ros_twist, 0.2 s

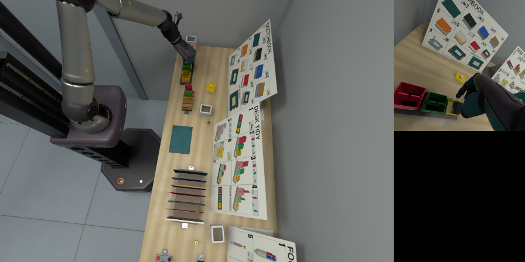R 437 370 118, -6 2 -100, 92 -40 -6, 1, tips 15 35 125, 16 59 125, 6 44 75, -10 40 66, -22 39 60. Base. Camera 481 -316 881, 1 36 -93, 100 1 1

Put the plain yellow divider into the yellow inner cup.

twist: {linear: {x: 0.015, y: -0.095, z: 0.008}, angular: {x: -0.03, y: 0.24, z: -0.63}}
gripper: {position: 0.002}
thumb: {thumb_x: 0.000, thumb_y: 0.000, thumb_z: 0.000}
index: {index_x: 0.000, index_y: 0.000, index_z: 0.000}
middle: {middle_x: 0.000, middle_y: 0.000, middle_z: 0.000}
ring: {ring_x: 0.000, ring_y: 0.000, ring_z: 0.000}
little: {little_x: 0.000, little_y: 0.000, little_z: 0.000}
cmd_vel: {linear: {x: 0.000, y: 0.000}, angular: {z: 0.00}}
